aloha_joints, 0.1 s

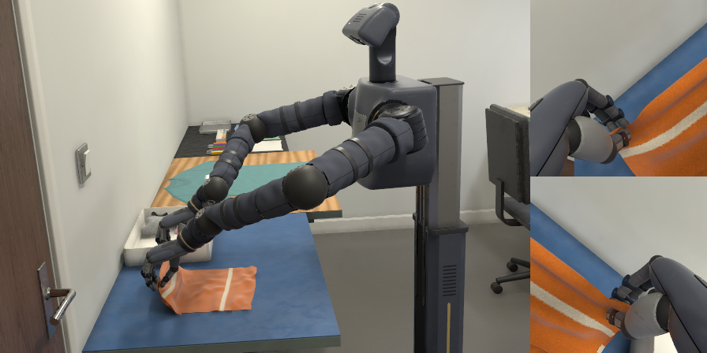R joints 78 20 -106 82 26 -58 92, 661 -56 79, 22 -1 -98, 98 0 22, 0, tips 16 39 124, 21 54 125, 4 55 126, -13 48 122, -27 50 110. L joints 77 36 -104 82 30 -35 72, 681 161 79, 22 -4 -98, -95 21 -22, 0, tips 18 -42 122, 21 -57 125, 4 -58 125, -12 -53 122, -28 -55 109. Torso joints 737. Base. Camera 552 1682 748, -10 -96 -26, -99 12 -6
[1.347, 0.637, -1.823, 1.433, 0.525, -0.612, 1.250, 0.00, 0.018, -0.042, 0.122, 0.021, -0.057, 0.125, 0.004, -0.058, 0.125, -0.012, -0.053, 0.122, -0.028, -0.055, 0.109, 1.356, 0.355, -1.855, 1.431, 0.449, -1.008, 1.600, 0.00, 0.016, 0.039, 0.124, 0.021, 0.054, 0.125, 0.004, 0.055, 0.126, -0.013, 0.048, 0.122, -0.027, 0.050, 0.110, 0.737, 0.000, 0.000, 0.000]

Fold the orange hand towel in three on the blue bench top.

[1.316, 0.562, -1.836, 1.278, 0.486, -0.521, 1.277, 0.00, 0.017, -0.052, 0.118, 0.020, -0.050, 0.122, 0.004, -0.054, 0.124, -0.012, -0.053, 0.121, -0.027, -0.056, 0.109, 1.313, 0.308, -1.853, 1.284, 0.407, -0.919, 1.595, 0.00, 0.017, 0.054, 0.118, 0.020, 0.045, 0.122, 0.004, 0.050, 0.123, -0.013, 0.048, 0.122, -0.027, 0.050, 0.110, 0.736, 0.000, 0.000, 0.000]
